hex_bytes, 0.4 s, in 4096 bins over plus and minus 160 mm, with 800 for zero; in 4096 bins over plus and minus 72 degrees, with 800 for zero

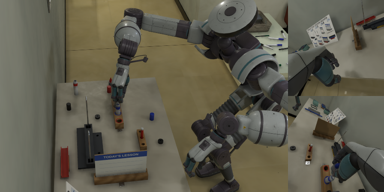R -72 1215 1520, -1 100 -1, -40 -1 -92, 16, tips 22 39 153, 34 76 154, 9 76 154. L 269 1253 1092, -1 100 0, 80 0 60, 31, tips 21 -33 153, 34 -84 155, 9 -84 154. Base. Camera 1384, 2 62 78, 100 -4 0

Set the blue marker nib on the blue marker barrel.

72274D7FA8008027C0FD1800800800800800800800800800800800800800800800BC5800800800800800800800800800800800800
